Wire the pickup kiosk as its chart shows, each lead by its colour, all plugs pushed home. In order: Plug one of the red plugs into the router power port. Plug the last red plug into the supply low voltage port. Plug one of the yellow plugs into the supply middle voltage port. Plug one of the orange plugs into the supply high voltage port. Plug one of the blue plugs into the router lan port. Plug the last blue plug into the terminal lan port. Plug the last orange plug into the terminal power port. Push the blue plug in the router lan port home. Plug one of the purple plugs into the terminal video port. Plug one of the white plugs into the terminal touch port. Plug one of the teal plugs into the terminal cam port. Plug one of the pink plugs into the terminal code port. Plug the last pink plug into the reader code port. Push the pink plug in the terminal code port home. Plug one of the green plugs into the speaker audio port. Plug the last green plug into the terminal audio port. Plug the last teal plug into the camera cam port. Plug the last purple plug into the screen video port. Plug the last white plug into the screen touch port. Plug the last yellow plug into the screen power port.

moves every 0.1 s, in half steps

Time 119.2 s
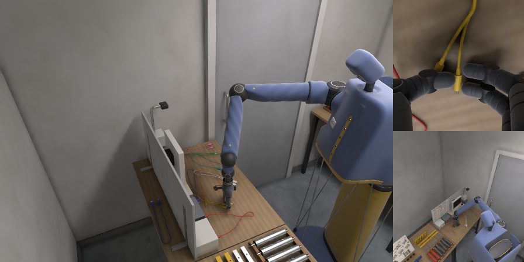C534 R541849555503600499503501600008t500484657i515515660m485515660e563698641

Rt500502501i500495500m500495500
Rt500503501i500495500m500495500
Rt500498501i500495500m500500499
Rt500501499i500499499m500498498
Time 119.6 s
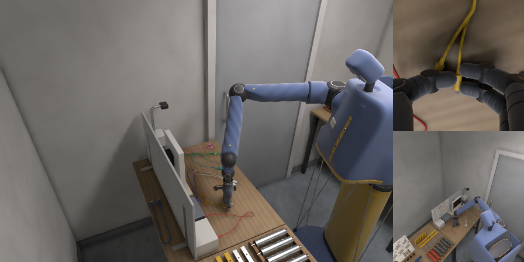C534 R541848555503600499503501600003t500486659i515510661m485513661e562698641

R503502500t500504497i500498497m500496497
Rt500507496i500496496m500494497
hold
R503496500
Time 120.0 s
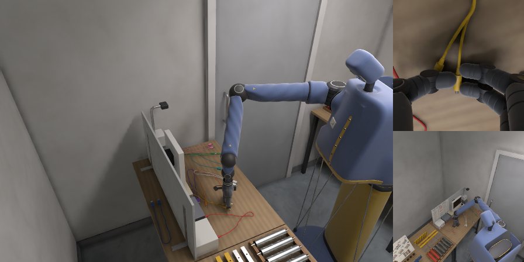C534 R541849555503600499503500600003t500485658i515510660m485513660e562698641

R502488504
R496482513
R489480530
R483486545
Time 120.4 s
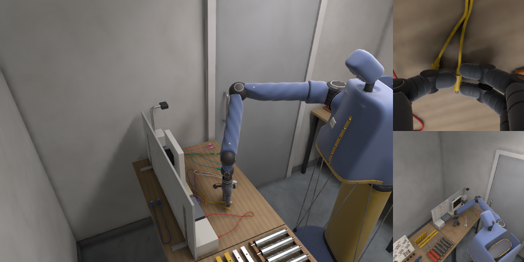C534 R540846558503600500503500600003t500485658i515510660m485512660e563696644

R481498548
R486506536
R492512520
R499510504
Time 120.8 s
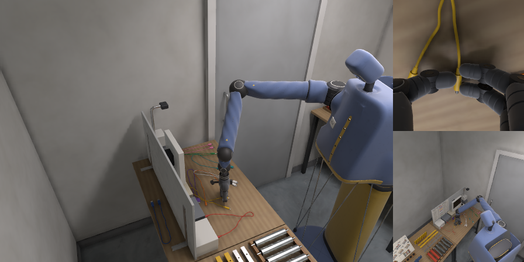C534 R536847566503600500503500600003t500485658i515510660m485512660e564696649

hold
R503500497
hold
hold
Rt500505497i500496498m500495498
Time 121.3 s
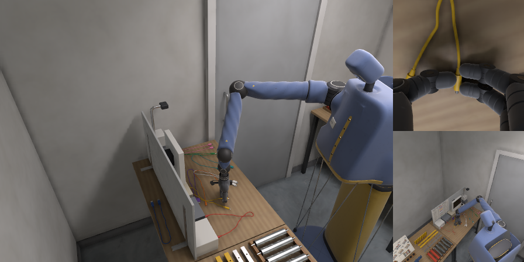C534 R536848566503600500503500600003t500485658i515510660m485512660e564697649

Rt500502499i500499499m500498499
Rt500499500i500501500m500501500
Rt500498500i500502500m500502500
Rt500496500i500504500m500504500
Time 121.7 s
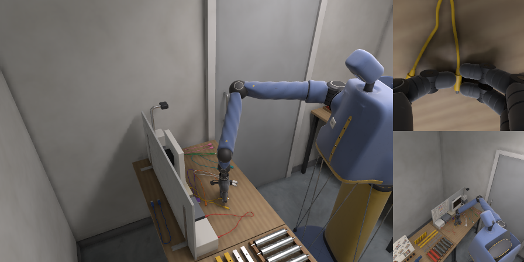C534 R536848566503600500503500600005t500485658i515511660m485513660e564697649

Rt500495500i500505500m500505500
Rt500489500i500514500m500512500
Rt500489500i500514500m500511500
hold
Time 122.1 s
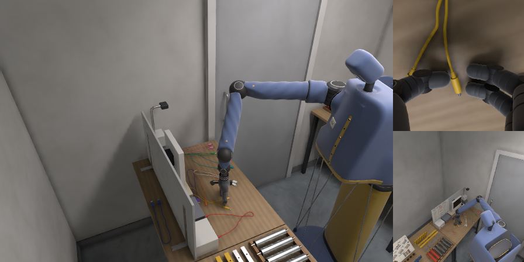C534 R536848566503600500503500600027t500474658i515523660m485524660e564697649

Rm500504500
hold
hold
hold
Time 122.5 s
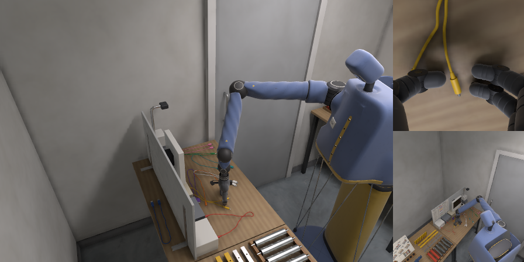C534 R536848566503600500503500600034t500471658i515528660m485527660e564697649

hold
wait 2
R501494499
R501478499
R503458497
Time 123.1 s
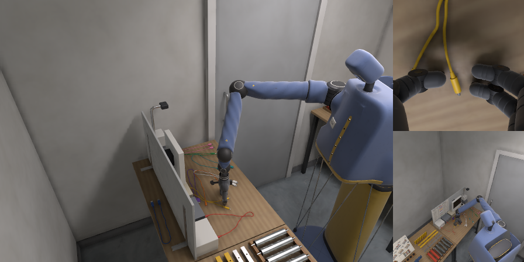C534 R536847566503600500503500600034t500471658i515528660m485527660e564696650

R500438497500492500500
R499430499500486497500
R500442500501486496500
R499462499500490497500e501472496
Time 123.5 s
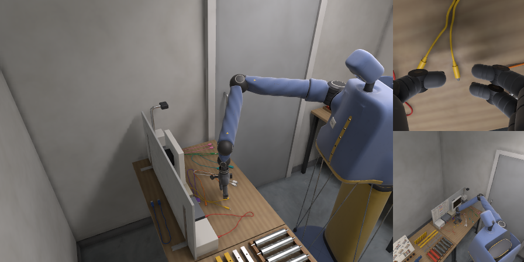C534 R536835566503600500496500600034t500471658i515528660m485527660e564687652

R499482499500494497500
R499492499
hold
hold
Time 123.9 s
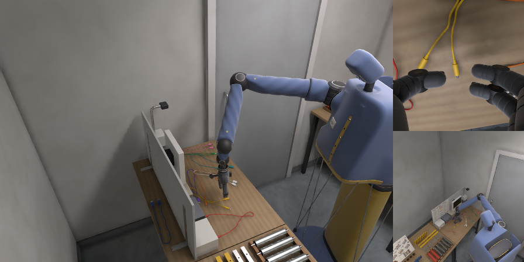C534 R535832566505600500493500600034t500471658i515528660m485527660e565684651

R506510497500494500500t500506501i500496501m500495500
R507524495503486500500
R510540493503474500500t500505500i500495500m500495500
R511550491504464501500t500503500i500496500m500496500
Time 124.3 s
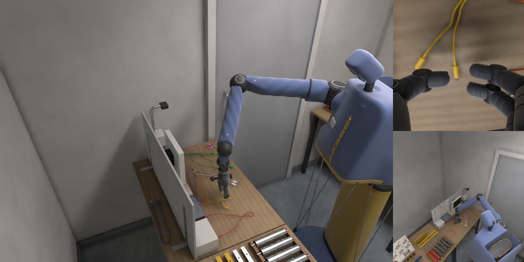C534 R536837565505600501482499598025t500476659i515524660m485523660e564687647

R511556494504464501500t500499499i500499499m500499499
R508552494504470501500t500502498i500497499m500497499e495544471
R506540497501482501500t500499500i500499500m500499500
R504526498t500502499i500497499m500497499
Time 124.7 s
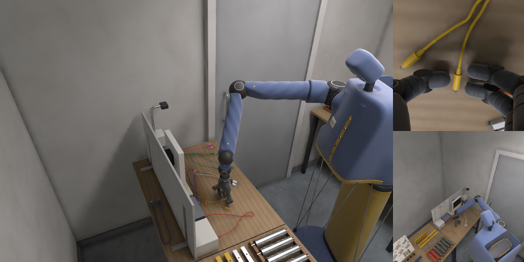C534 R538848565505600505462497592021t500477658i515521660m485520659e563694641

R503512500t500500501i500499500m500500501e500530508
Rt500503499i500498499m500498499e499526510
Rt500503499i500498499m500498499
Ri500498500m500498499
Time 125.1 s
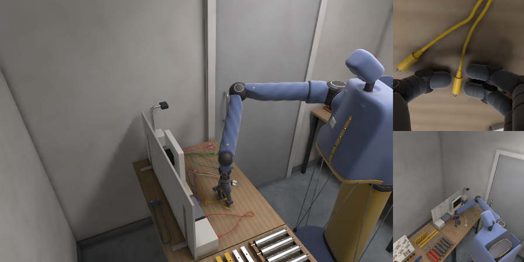C534 R538850565504600505461497592017t500479657i515519658m485518659e563697643

Rt500502502i500498502m500497501
R501500499t500503502i500497502m500497501
Rm500496501
R503504500t500503501i500496501m500496501
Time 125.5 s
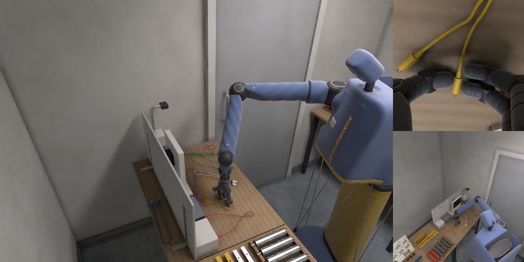C534 R538850565504600505461497592010t500483658i515516659m485515660e563697643

Rt500503501i500496501m500495501
Rt500503501i500496501m500495500
R503504500t500498501i500496501m500500499
Ri500495500m500501499
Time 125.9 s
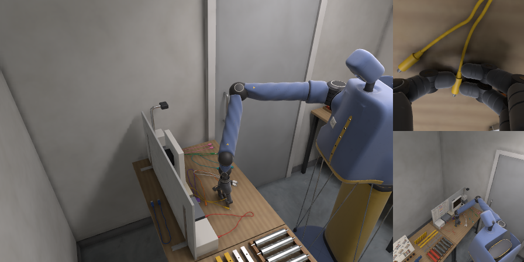C534 R538850565504600505461497592005t500484658i515512660m485512661e563697643

hold
Rt500502500i500499500m500497499
Rt500509496i500495497m500492496
Rt500515492i500490494m500487493
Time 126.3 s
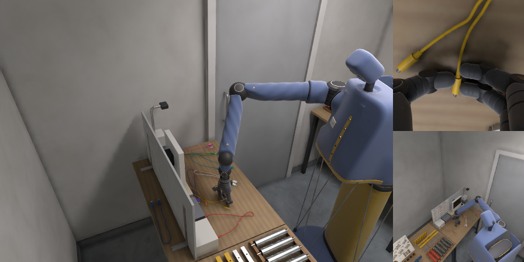C534 R538850565504600504461497592004t500484658i515510659m485512660e563697643

Rt500516490i500488493m500486492
Rt500515492i500488494m500487493
hold
Rm500487493
Rt500515491m500486493
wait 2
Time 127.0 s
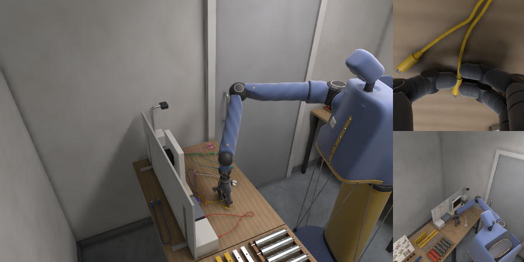C534 R538850565504600505461497592002t500486657i515510658m485511659e563697643

hold
R510484495
R518464492501502499500
R529436483500508500500i500487493
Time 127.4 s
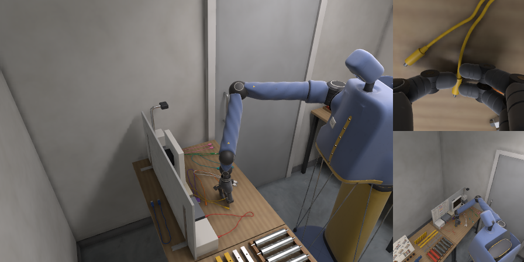C534 R539847564504600505462497592002t500486657i515510659m485511660e563695643

R544420476500516500500
R562430465500524500500
R577452457501528499500
R584478453501530499500
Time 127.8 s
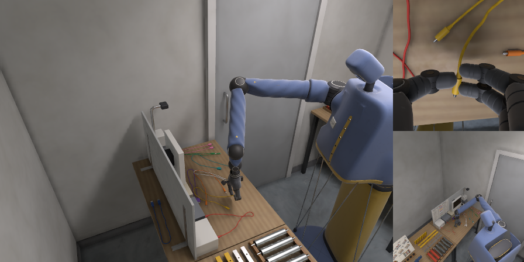C534 R554833556504600504480497598002t500486657i515510659m485511660e563689645

R587494450501532499500e496520472
R589502451501532499500e496526469
R586502451500534500500e493528469
R586504454500534500500
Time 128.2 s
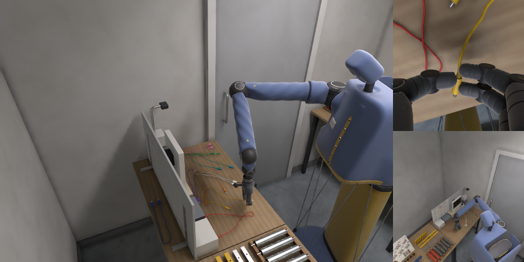C534 R570834547505600503501497600002t500486657i515510659m485511660e562693639

R586502451500534500500
R587504452501534499500
R589506451501532499500
R586516451500530500500
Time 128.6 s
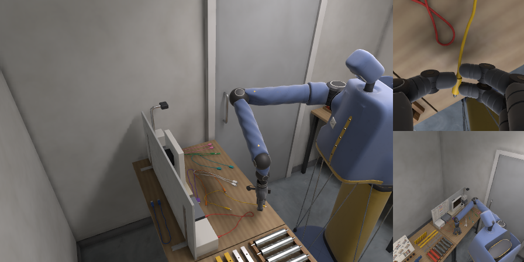C534 R590835536506600502529496596002t500486657i515510659m485511660e562700630

R583530454500528500500
R565550465500522500500e504558460
R547564475499516499500e507560469
R526556486499510499500
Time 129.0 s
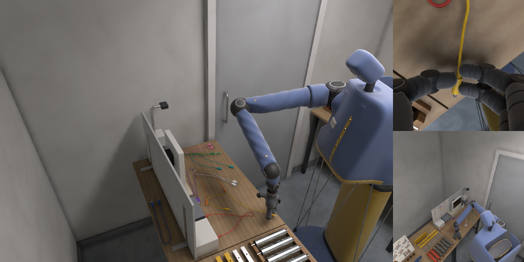C534 R603846529507600501543496590002t500486657i515510659m485511660e563712620

R514536494
R506516497
Rt500513493i500489495m500488494
Rt500511494i500491496m500489495
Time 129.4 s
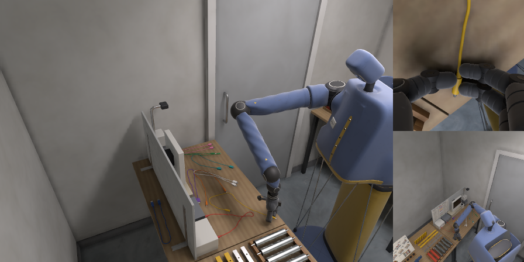C534 R603850528507600500544497590002t500486658i515510659m485511660e563716619

hold
Ri500490495
hold
hold
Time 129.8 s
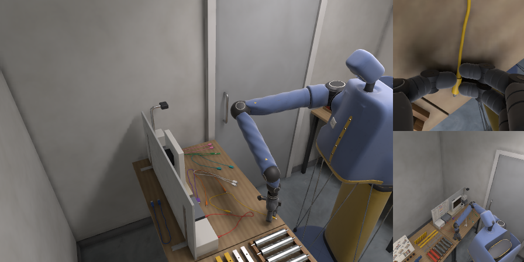C534 R603850528507600500544497590002t500486658i515510660m485511660e563716619

hold
hold
hold
hold
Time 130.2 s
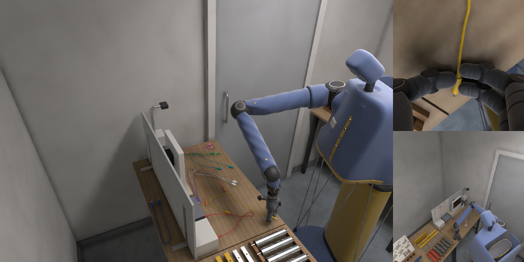C534 R603850528507600500544497590002t500486658i515510660m485511660e563716619

hold
hold
hold
hold
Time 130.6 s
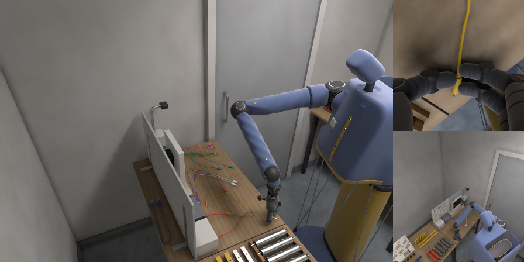C534 R603850528507600500544497590002t500486658i515510660m485511660e563716619

hold
hold
hold
hold
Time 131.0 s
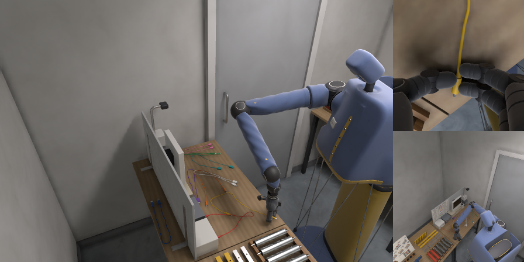C534 R603850528507600500544497590002t500486658i515510660m485511660e563716619

hold
hold
hold
hold
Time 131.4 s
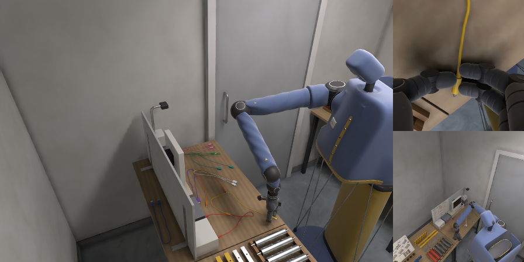C534 R603850528507600500544497590002t500486658i515510660m485511660e563716619

hold
hold
hold
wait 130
R503500500501500501500
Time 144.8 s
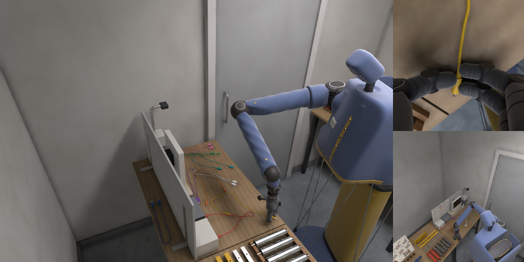C534 R603850528507600500544497590002t500486658i515510660m485511660e563716619

Rt500507496i500496497m500494496
Rt500499499i500504499m500503498
Rt500493501i500509500m500508499
Rt500493501i500509500m500508500
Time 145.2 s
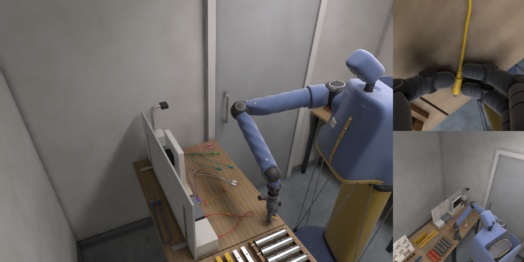C534 R604850529506600501544496590011t500482658i515515659m485516659e563716619

R501498499t500494501m500507501
Rt500495501m500503501
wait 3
Rt500499501
Ri500499500
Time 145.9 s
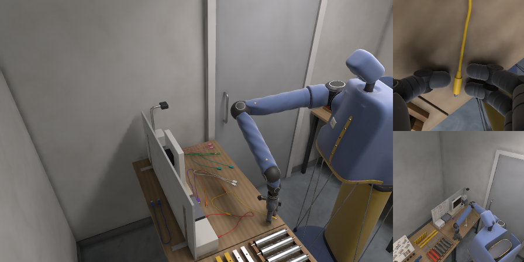C534 R603850529506600501544497590020t500477658i515520660m485520660e563716619

R503494497t500500501
R503476497
R496452499500502500500t500501501m500499500
R475424504499506501500t500502500
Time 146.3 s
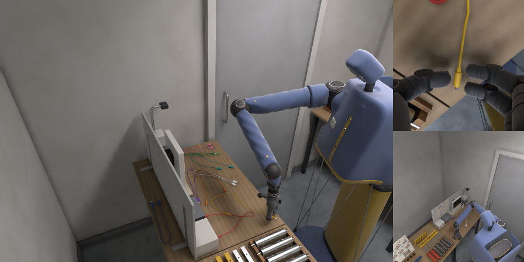C534 R602843529506600500545497589019t500478659i515519660m485520660e563713619

R448414509499510501500
R413440515501512501500
R388474519501514501500e499468543
R376494519500516503500e500482544
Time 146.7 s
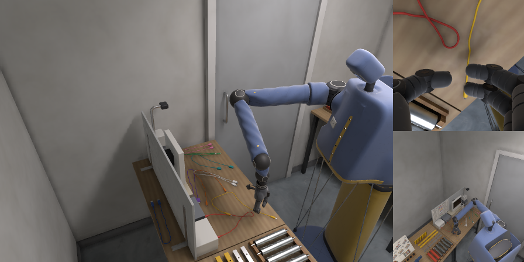C534 R582832532505600500553498585018t500479659i515519660m485519660e562702629

R375496521500518503500e502490542
R376498522500518503500e501496534
R376496522499518504500e500494524
R379498522499516504500e501496520
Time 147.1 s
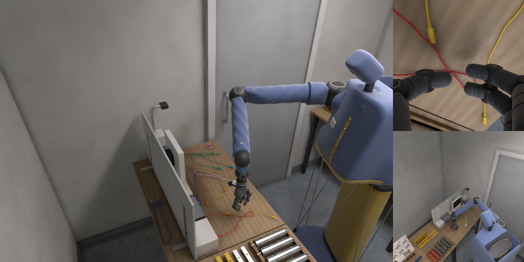C534 R559833537504600499563498578018t500479659i515519660m485519660e562700636

R378494521499514504500
R386498520502512504500
R400500517502510504500
R427498512500506503500
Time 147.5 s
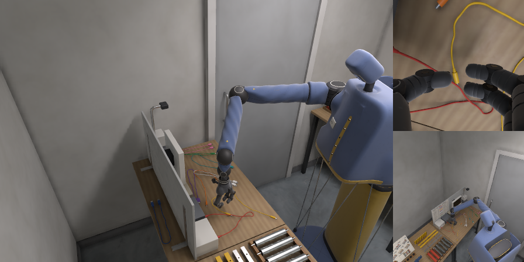C534 R532832542503600499570499571018t500479659i515519660m485519660e562699636

R458498507500504503500
R485498502
R499498499
hold
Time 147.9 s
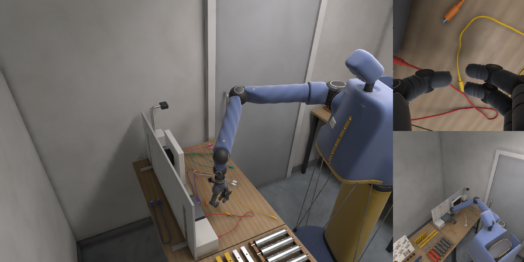C534 R528832543502600499571499571018t500479659i515519660m485519660e562699636

hold
hold
R501500499m500499500
R501508499t500501499i500499500m500499499
R503522497t500505497i500497499m500496498
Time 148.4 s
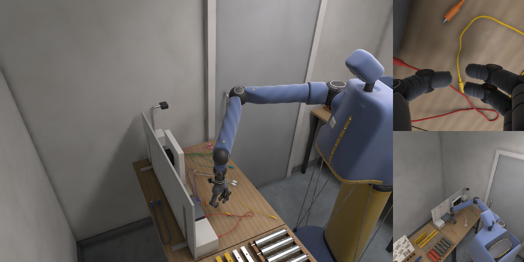C534 R528834543502600499571500571016t500480658i515519660m485519660e562700636

R503540497t500502499i500499500m500498499
R500554497t500504498i500497499m500496499
R500556497499500501500t500499501i500500501m500500501
R501552499t500502499i500497499m500498499
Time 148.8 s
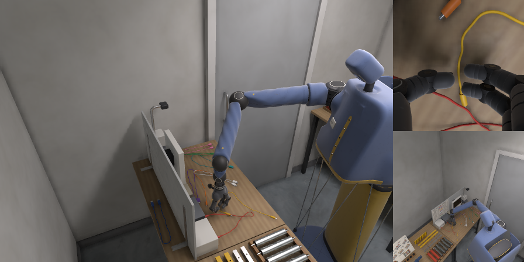C534 R527846543502600499571500571011t500483657i515517660m485516659e562707633

R503538500t500499502i500500501m500502501
R503522500
R501508499i500501501
Rt500499500
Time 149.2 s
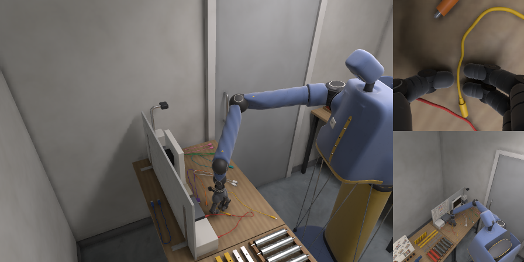C534 R528850543501600499571500571012t500482658i515516660m485517660e563711633

hold
hold
Rt500505500i500496500m500495500
R501500499
Ri500496500m500495500
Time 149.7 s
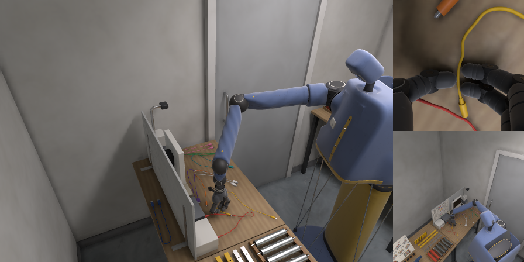C534 R527850543501600499571500571004t500486658i515513659m485513660e563711633

R501500499t500503501i500496501m500495501
Rt500503501i500496501
Rt500503500i500496500m500495500
Rt500504500i500495500m500495500
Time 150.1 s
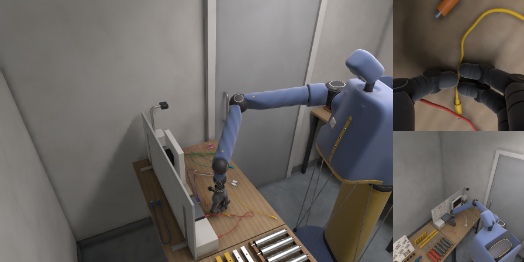C534 R527850543501600499571500571000t500489659i515509660m485509660e563711633

Rt500504500i500495500m500495500
Rt500504500i500495500m500495500
Rt500500499i500499500m500499499
Rt500503497i500497498m500496497
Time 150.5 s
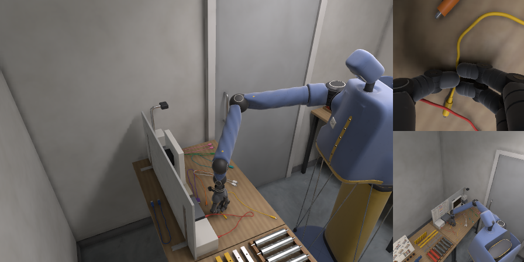C534 R527850543501600498571500571000t500490659i515507660m485507661e563711633

Rt500506496i500495497m500494497
Rt500509496i500494497m500493497
Rt500508496
hold
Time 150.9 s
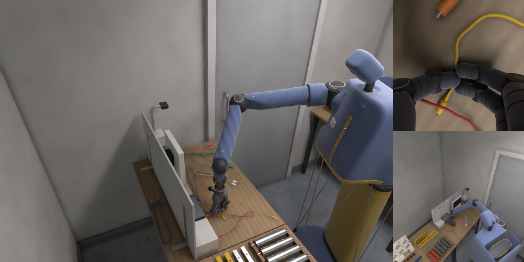C534 R527850543501600498571500571000t500491659i515506660m485506660e563711633

hold
hold
hold
R503494506500502500500e499494499
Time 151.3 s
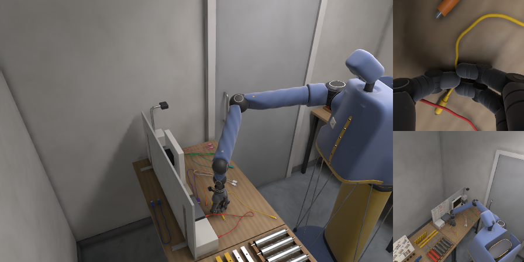C534 R527850543501600498571500571000t500491659i515506660m485506660e563711633

R504486517500506500500e499490513
R507482534500512500500m500494496
R513484548500518500500
R516490556500522500500
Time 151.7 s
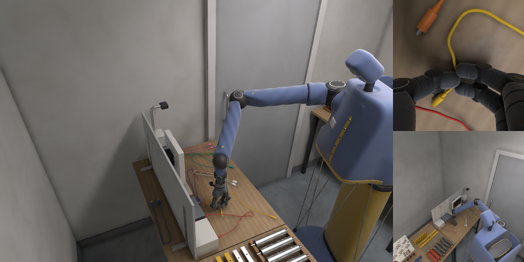C534 R529847551501600498578501563000t500491659i515506660m485506660e563709640

R518494557500522500500
R516500553500520500500
R513504545501516499500
R510508528501510499500
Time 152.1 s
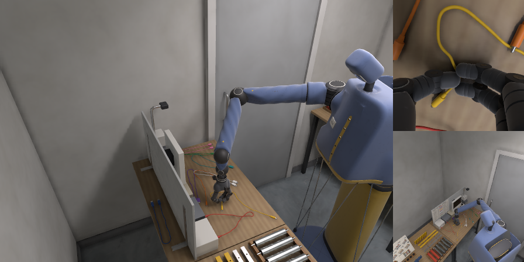C534 R532848562501600498586500552000t500491659i515505660m485506660e565710652

R508510512500506500500
hold
R503500500
hold
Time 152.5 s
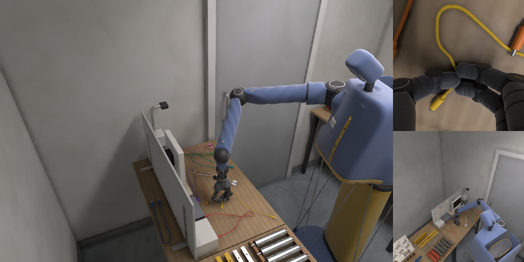C534 R532850563501600498587500550000t500491659i515505660m485506660e566711654

hold
hold
hold
Rt500504496i500498498m500497497
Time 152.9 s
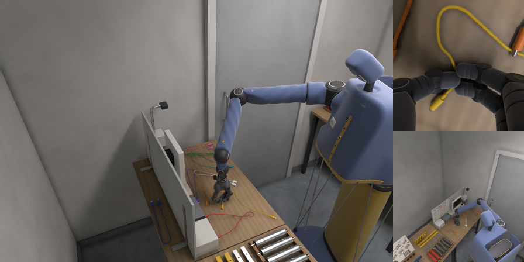C534 R532850563501600498587500550000t500491659i515505660m485506660e566711654

Rt500494499i500508500m500508499
Rt500483501i500519500m500518500
Rt500481501i500519501m500519501
Ri500515501m500515501
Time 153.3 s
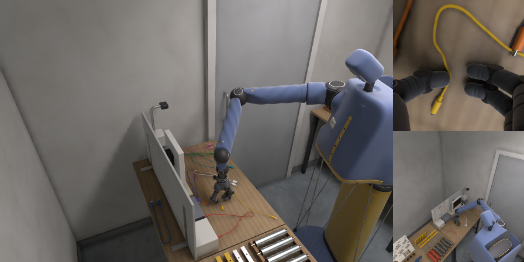C534 R532850563501600498587500550025t500474659i515523660m485522660e566711654

hold
Rt500498500i500503500
hold
hold
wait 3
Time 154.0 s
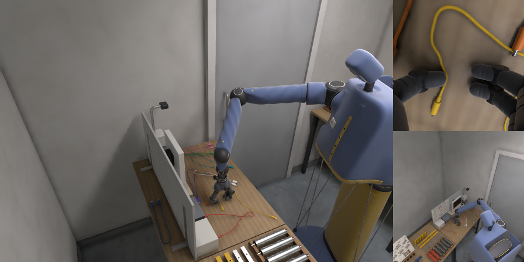C534 R532850563501600498587500550034t500471659i515527660m485528660e565711654

hold
hold
R501484499
R503464497
R509446490500490500500
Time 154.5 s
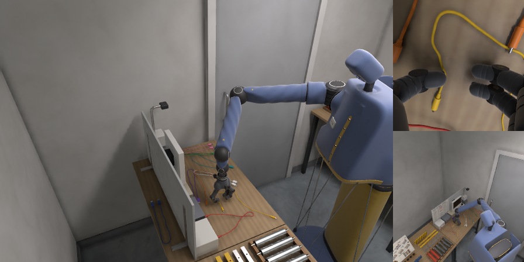C534 R532845563501600498586501551034t500471659i515527660m485528660e565709655

R522438479499472499500
R530442470499460499500e495452487
R531454469497456497500
R529470472498462496500
